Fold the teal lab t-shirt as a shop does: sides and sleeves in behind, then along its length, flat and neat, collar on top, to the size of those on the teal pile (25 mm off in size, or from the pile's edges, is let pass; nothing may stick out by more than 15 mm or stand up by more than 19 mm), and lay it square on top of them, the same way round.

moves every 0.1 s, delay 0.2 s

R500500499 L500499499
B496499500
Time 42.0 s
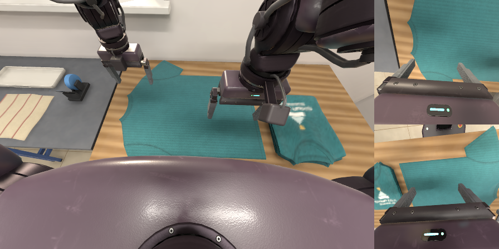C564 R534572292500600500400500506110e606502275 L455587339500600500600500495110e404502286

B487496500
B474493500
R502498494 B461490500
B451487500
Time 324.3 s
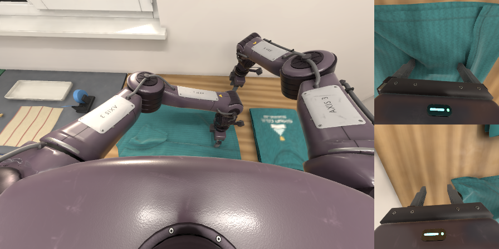C564 R574650384500600506492506400055e576554309 L543664313501600500493500400110e474567309

R495493481
R495494480498500500500
R495495479498500500497
R495497479498500500500
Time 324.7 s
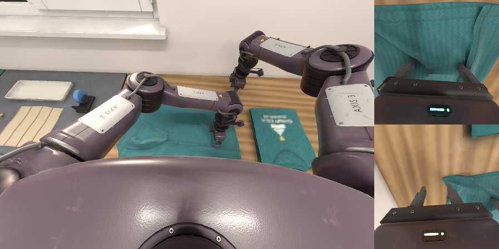C564 R572647377500600504492504400055e586549306 L542664313501600500493500400110e474567309

R495497480
R496497482499500500500
R496498484
R496499487499500500500
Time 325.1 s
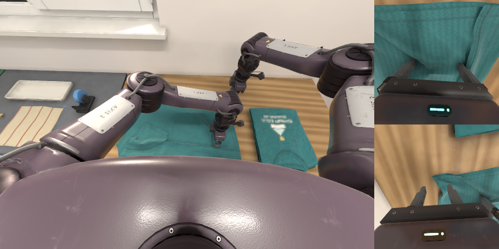C564 R570645369500600502492502400055e593547303 L542664313501600500493500400110e474567309

R498499491
hold
R499499498
hold
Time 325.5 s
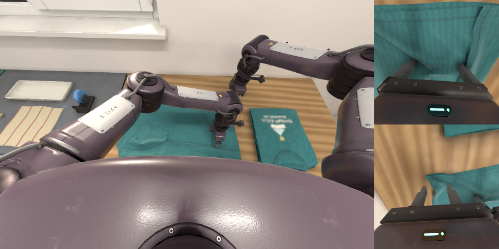C564 R569645364500600501492501400052e597546301 L542664313501600500493500400110e474567309

hold
R499499497 L498498498
R500498495 L498493498
R501497493 L499487498
R501497491 L498481499500500500497
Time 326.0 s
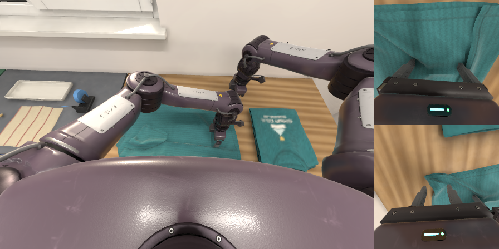C564 R569645363500600500492500400052e597546300 L542664313500600500493500400110e474567309

R501496489 L495476499
R501495488 L491474500500500500494e494482507
R501495486499500500500 L483473500e488472510
R502495485 L474472501e481466512
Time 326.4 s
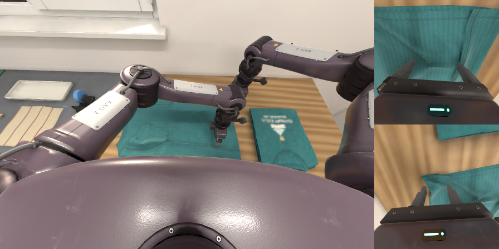C564 R570644359500600500492500400052e600545298 L541655312500600500493500400110e472564311

R502494484e511496493 L468475501500501501496e476466510
R502494484 L465480501499501501494e474467507
R502494484 L466484501e472476505
R502495483 L467488501e472482503
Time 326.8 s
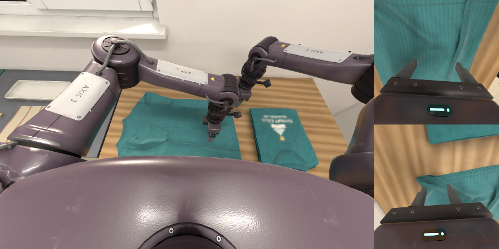C564 R571641353500600500492500400052e605544295 L530644313500600501492501400098e463550315

R502494484 L468489501e471485502
R502495484 L467489501500500500497e471490500
R502495484 L467490502e468492499
R502494483 L466491502e469492497
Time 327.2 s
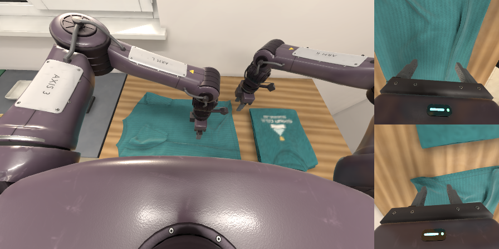C564 R572640346500600500492500400052e610543290 L515639315500600500492500400095e450541317

R502493484 L465490502
R502494483 L465491501500500500496
R501494484 L465492502
R501494484 L464492502
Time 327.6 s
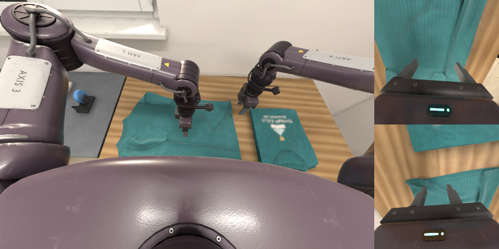C564 R573637339500600500492500400052e615541286 L501634316500600500492500400091e435536316

R501494484 L463492502
R501494484 L462493502500500501497e468493486
R501494484 L461494502e469493484
R502494484 L461494503e467496481
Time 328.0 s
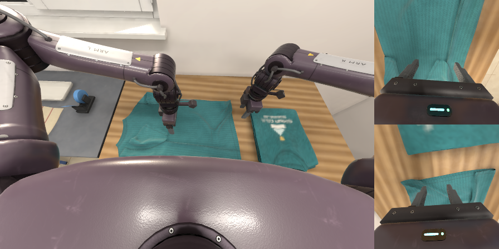C564 R574635332500600500492500400052e619541281 L485631318500600500492500400088e419534312

R502494484 L460495503e468498479
R501493484 L460495503500500500496e468499477
R501493484e505494491 L459495503e469500475
R501494484e504492491 L459496503e471502474
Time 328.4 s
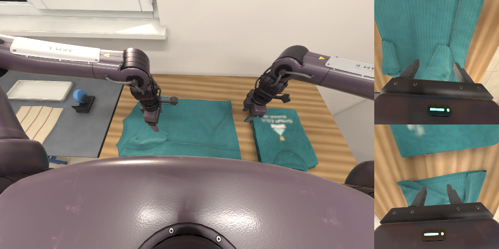C564 R575632326500600500492500400052e622540276 L468629320499600500492500400084e404532303

R501494484e504494491 L459497503e473504473
R501494485 L460497503500500500497e477504473
R502495486 L462498503e481503475
R502495487 L465498503
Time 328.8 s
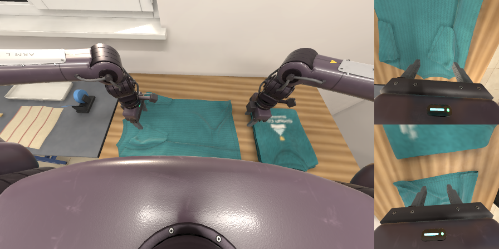C564 R576630319500600500492500400052e625538271 L450627322500600500492500400081e390532291

R501496489 L470499502
R501496491 L474499501
R501497493 L481499501
R500498495 L488499501
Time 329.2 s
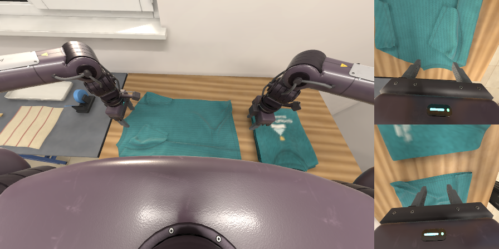C564 R577628314500600500492500400052e627538267 L435627323500600500492500400081e382535280

L494500500
hold
hold
hold
